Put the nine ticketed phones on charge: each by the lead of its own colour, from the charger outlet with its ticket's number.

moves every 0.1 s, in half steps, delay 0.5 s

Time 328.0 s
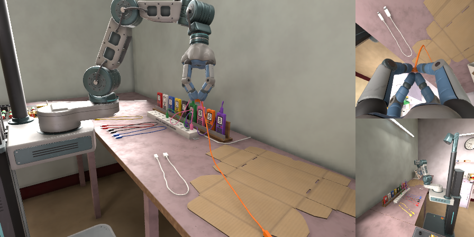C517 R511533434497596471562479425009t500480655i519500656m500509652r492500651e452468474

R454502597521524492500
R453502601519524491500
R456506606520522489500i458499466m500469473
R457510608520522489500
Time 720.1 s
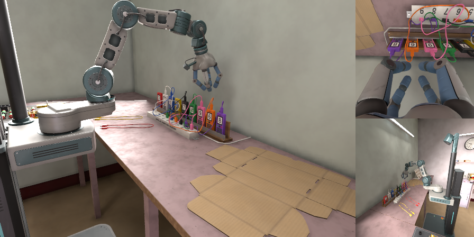C517 R533540523527594520511477597032t500475658i526500657m500526658r474500657e447469490

R489502507492462506500
R489502509490462505500
R488502511491462503500
R488500513491462503500
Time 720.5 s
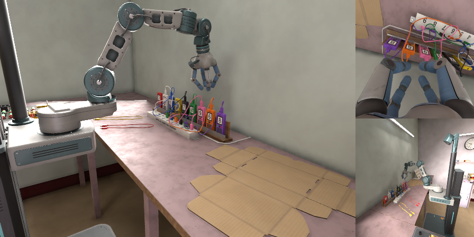C517 R530540524516597520485482597032t500475658i526500657m500526658r474500657e453471489

R488500513489462503500
R490502512489462501500
R487502515489462501500
R488502513489462501500e492514535
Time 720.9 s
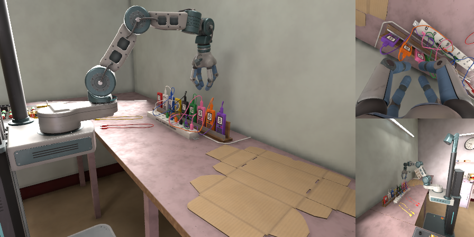C517 R528540526507598517458488590032t500475658i526500657m500526658r474500657e458474490

R490502514490464499500e477514547
R489500516490466497500
R490498512492474498500
R494498505494484498500
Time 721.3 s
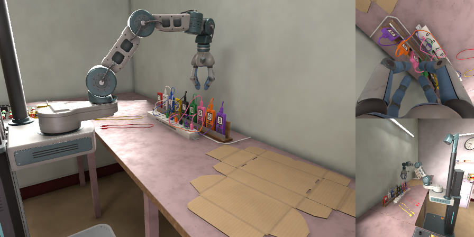C517 R525541529501599510435493576032t500475658i526500657m500526658r474500657e461476493

R499498502496494499500
R499498502
hold
hold
